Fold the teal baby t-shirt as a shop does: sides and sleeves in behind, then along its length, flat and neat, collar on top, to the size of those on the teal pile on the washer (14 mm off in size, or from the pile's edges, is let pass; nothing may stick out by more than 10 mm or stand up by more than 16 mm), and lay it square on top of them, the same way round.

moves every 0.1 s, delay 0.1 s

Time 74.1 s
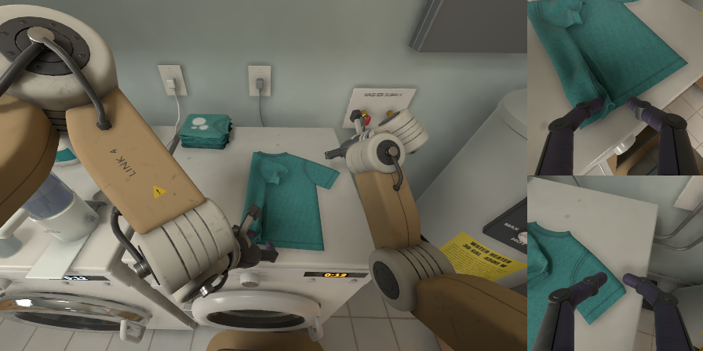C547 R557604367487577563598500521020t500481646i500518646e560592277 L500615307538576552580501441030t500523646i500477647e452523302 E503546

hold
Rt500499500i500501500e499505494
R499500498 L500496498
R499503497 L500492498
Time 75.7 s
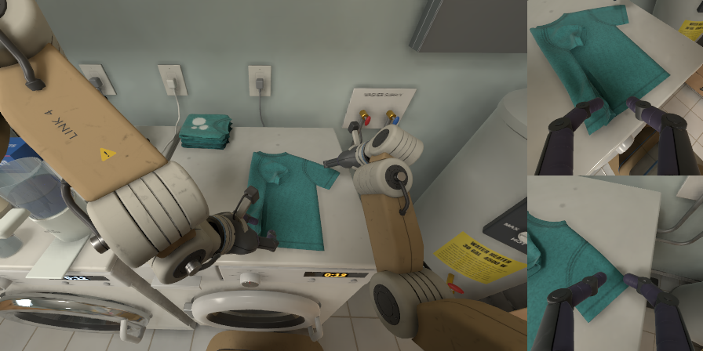C547 R557610365488577563598500519022t500481646i500519646e559598270 L500603309544574550575500434030t500523646i500477647e440516302 E503546

R499504497 L504489505501504499500
R500504497 L504489506501504499500
R500503497 L503492504500503499500
L501495501500502499500
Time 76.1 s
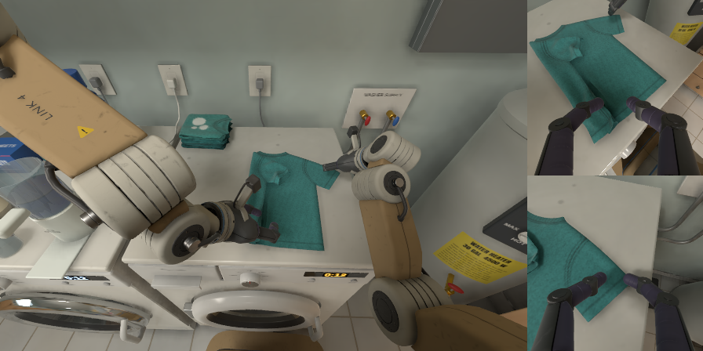C547 R557613363488576564598500518022t500481646i500519646e558599268 L502599312548573548571500429030t500523646i500477647e431516303 E503546

hold
hold
hold
Re504501500 L500499498
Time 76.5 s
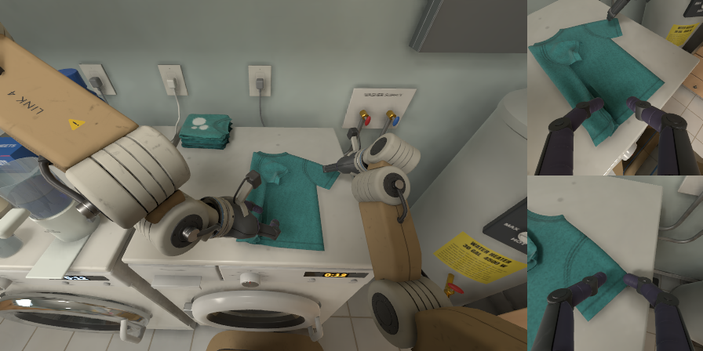C547 R557613363488576564598500518022t500481646i500519646e558599268 L503598312549573547570499428030t500523646i500477647e430516303 E503546

Re505502499
Re506503498
Re506503498
R500500499e507504497
